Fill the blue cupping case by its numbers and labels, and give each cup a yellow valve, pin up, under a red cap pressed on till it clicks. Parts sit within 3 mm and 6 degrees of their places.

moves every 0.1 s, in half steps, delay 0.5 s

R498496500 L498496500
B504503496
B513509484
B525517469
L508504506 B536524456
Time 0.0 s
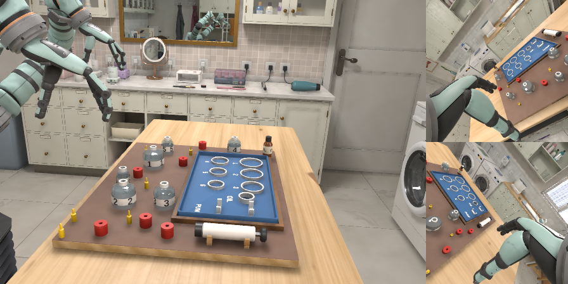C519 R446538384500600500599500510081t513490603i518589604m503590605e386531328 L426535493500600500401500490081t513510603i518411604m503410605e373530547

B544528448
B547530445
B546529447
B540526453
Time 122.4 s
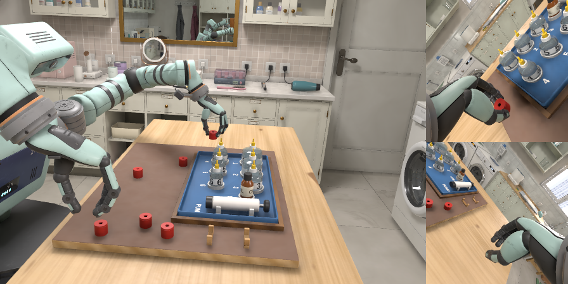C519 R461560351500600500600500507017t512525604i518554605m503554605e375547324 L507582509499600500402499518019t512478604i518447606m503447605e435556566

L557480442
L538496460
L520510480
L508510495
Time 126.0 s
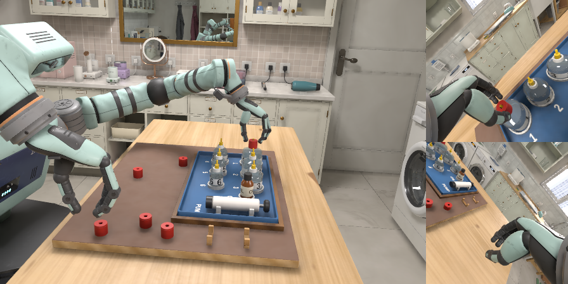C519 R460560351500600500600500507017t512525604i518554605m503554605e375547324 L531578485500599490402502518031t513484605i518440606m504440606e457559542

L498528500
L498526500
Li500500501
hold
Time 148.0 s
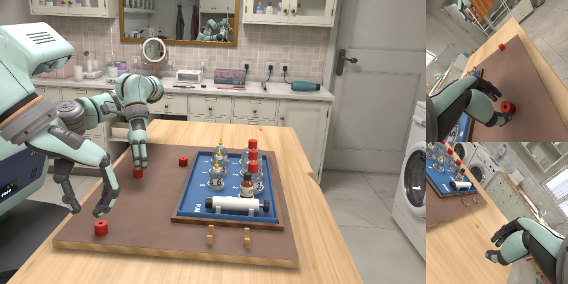C519 R460560351500600500600500507017t512525604i518554605m503554605e375547324 L454592463500600500462500592035t513484604i518437606m503437605e447562557

L498504500t500496500i500507500m500505500
L498500500t500501500i500502499m500506500
Lm500506500
L498496502m500506500
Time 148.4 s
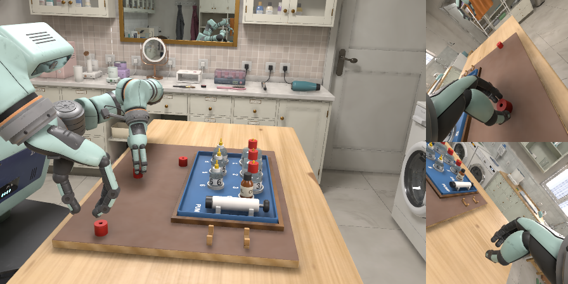C519 R460560351500600500600500507017t512525604i518554605m503554605e375547324 L454596463500600500462500592025t513480604i518444606m503441605e447564558

L500482502500498500500t500495499i500503499m500500499
L508468501500496500500t500489498i500506499m500500499
L535454505500488500500t500488498i500507499
L563446506500480500500t501490498m500503499
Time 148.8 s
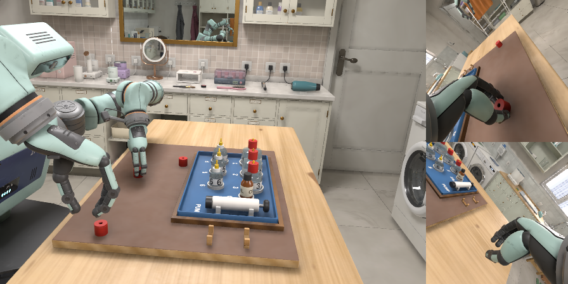C519 R460560351500600500600500507017t512525604i518554605m503554605e375547324 L454597463500600500462500592021t513481605i518447605m503447606e447565558

L581448508500476500500i499507498m500504498
L589454510500476498500t502490497i499508497
L591458509500476498500t502488497i499509497
L593458509500476498500
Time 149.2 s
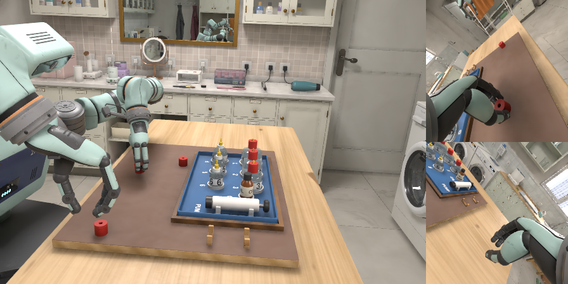C519 R460560351500600500600500507017t512525604i518554605m503554605e375547324 L456592463500600500459500591019t512479604i518448605m503447606e447563557

L595462511500474498500t501487497
L595466511500474498500
L591474509502476498500
L585482508502478498500
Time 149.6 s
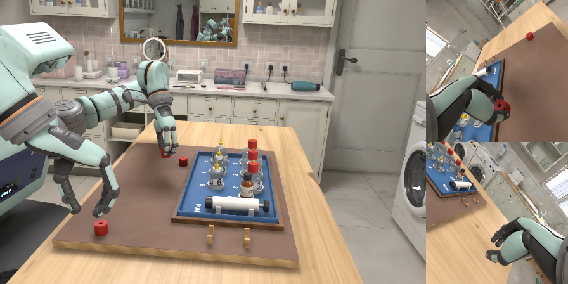C519 R460560351500600500600500507017t512525604i518554605m503554605e375547324 L477581465499600500442500582018t513479604i518448605m503448605e449559553

L561500506500484498500
L532512503500490496500
L510510503t501489497
L500502502500498498500t501491498i499507498m501502499
